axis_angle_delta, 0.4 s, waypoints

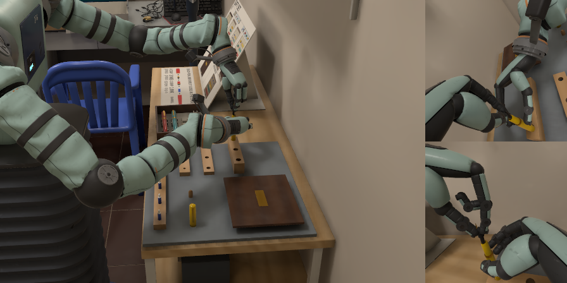R 553 37 90, 1 89 -46, 100 -1 1, 19, tips 12 24 104, 20 55 105, 5 55 105. L 553 42 138, 1 -3 -100, -57 82 -3, 0, tips 13 -33 104, 16 -45 105, 5 -36 56. Base. Camera 391 -1082 661, 8 87 -48, 100 -9 0

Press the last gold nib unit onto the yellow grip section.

right position: -0.1 0.1 -0.1; rotation: 0.91 0.31 -0.28 0.1; gripper: 0.8; thumb: 0.0 0.2 0.0; index: 0.0 -0.8 0.0; middle: 0.0 -0.9 0.0
left position: -0.2 0.0 -0.8; rotation: 0.65 -0.76 0.01 1.1; thumb: 0.2 -1.0 -0.3; index: -0.1 1.0 -0.4; middle: 0.0 -0.1 -0.4
base: 0.1 0.1 0.0
